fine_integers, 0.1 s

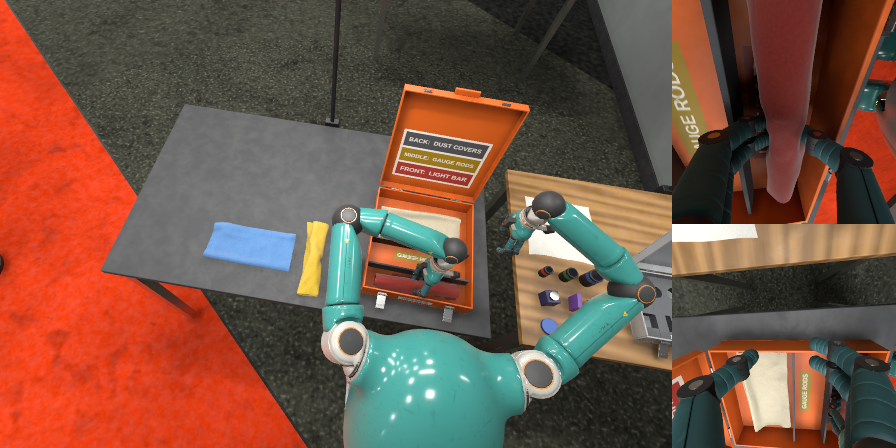R 488 -213 178, 8 -1 -100, -100 2 -8, 55, tips 0 -37 145, 12 36 147, -12 36 146. L 342 15 43, -14 17 -98, -99 3 15, 24, tips 0 22 146, 12 -20 147, -12 -20 147. Base. Camera -45 277 1124, 46 3 -89, 15 -99 5
48825,-21298,17840,-21611,22128,-916,5549,0,-3694,14542,1152,3560,14650,-1151,3570,14643,34189,1516,4349,-21465,22494,3405,2446,0,2162,14586,1152,-1966,14697,-1152,-2022,14661,0,0,0

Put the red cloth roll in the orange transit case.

48829,-21301,17837,-21611,22128,-914,5603,0,-3725,14545,1152,3561,14639,-1152,3581,14635,34096,1556,4353,-21467,22493,3423,948,0,962,14186,1152,-1166,14397,-1151,-1121,14361,13,-9,0
